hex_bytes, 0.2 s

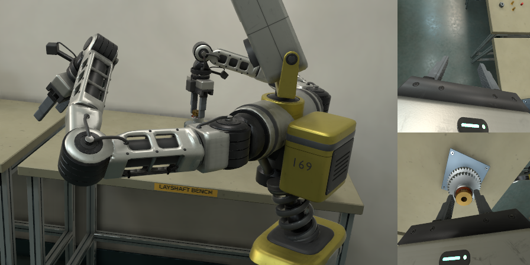R 31 459 1567, 0 100 0, 47 0 -88, 47. L -327 340 1079, -60 76 23, 36 0 93, 70. Base. Camera 635, 2 32 95, 100 -8 0

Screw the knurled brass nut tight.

8008008007FC80357F92E8008008008008008005E3800800800
